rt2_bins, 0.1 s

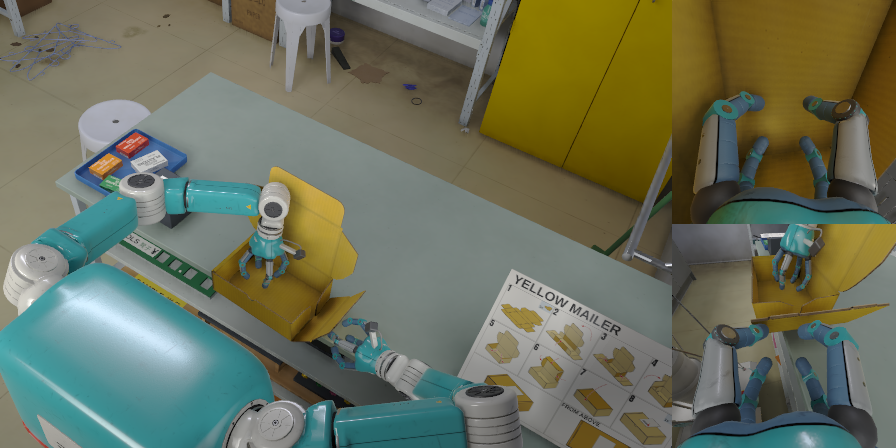R 393 -191 882, 21 91 -35, 63 -40 -66, 47, tips 0 -31 123, 29 0 123, 0 29 123, -29 0 123. L 469 79 822, -25 -2 -97, -64 -75 18, 58, tips 0 36 123, 36 0 123, 0 -36 123, -36 0 123. Base. Camera -315 -502 2072, 61 31 -73, 53 -84 9

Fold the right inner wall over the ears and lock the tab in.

0 128 140 132 126 128 136 137 128 126 128 130 128 128 128 130 128 125 128 128 128 128 128 128 128 128 88 128 128 128 128 128 128 128 128 128 128 128 128 128 128 128
